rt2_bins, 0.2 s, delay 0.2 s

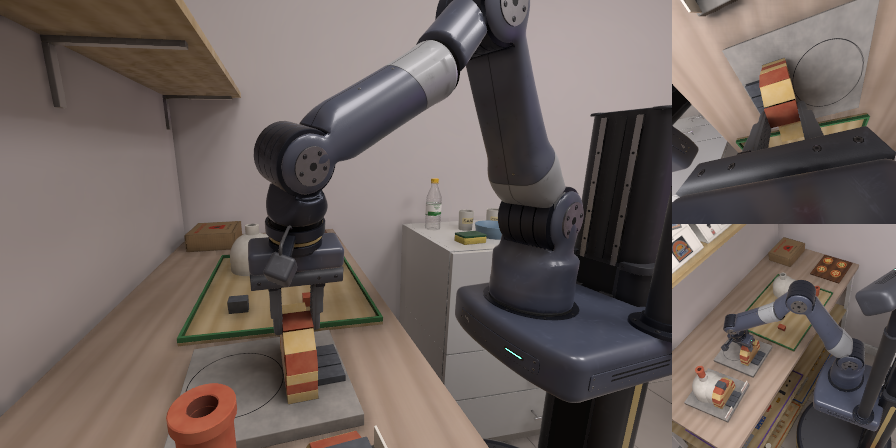R 534 66 110, -1 -22 -98, 100 -4 0, 39. Base. Camera 592 465 335, -27 -94 -22, -96 28 -1

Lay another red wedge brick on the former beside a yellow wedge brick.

0 128 128 128 128 128 128 135 128 128 128
